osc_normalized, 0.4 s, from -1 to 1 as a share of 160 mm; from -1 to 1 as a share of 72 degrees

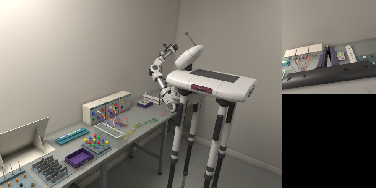R 692 -412 586, 81 2 -59, 1 -100 -1, 11. Base. Camera -394 1360 966, 54 -76 -35, -80 -60 6

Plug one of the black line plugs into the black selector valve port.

[0.168, 0.308, 0.402, -0.002, -0.085, -0.017, 1.00, 0.000, 0.000, 0.000]
